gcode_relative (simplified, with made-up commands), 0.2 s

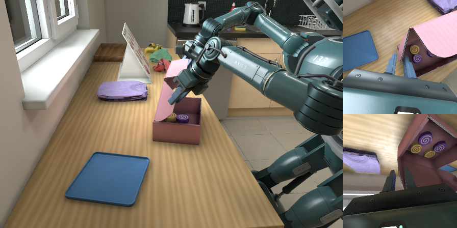R 557 -142 176, 54 24 -81, -56 82 -13, 24. L 559 149 172, 53 -27 -81, -57 -81 -11, 20. Base. Camera 521 907 488, 6 -90 -43, -100 -8 4

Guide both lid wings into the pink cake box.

T1 G91 G1 X0.0 Y0.0 Z0.0 A0.0 B0.0 C0.0 S0.3
T2 G91 G1 X0.0 Y0.0 Z0.0 A0.0 B0.0 C0.0 S0.0
